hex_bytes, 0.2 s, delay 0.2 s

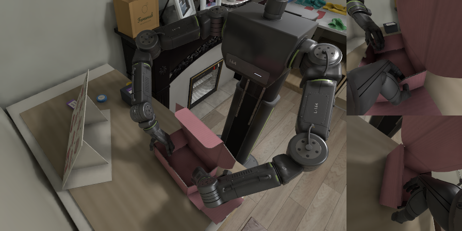R -41 755 500, -17 94 -29, 99 16 -4, 63, tips 12 2 104, 18 78 105, 4 77 105, -11 77 102, -23 77 91. L 151 777 391, 46 84 28, 66 -10 -75, 0, tips 14 -28 90, 17 -40 89, 5 -38 50, -9 -36 47, -18 -35 42. Base. Camera 824, 1 73 68, 100 -2 0

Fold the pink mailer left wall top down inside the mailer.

8347F57FE8168BE9543AB800800800800800800800800800800800800800800800800800800800800800FE4800800800800800800800800800800800800800800800800800800
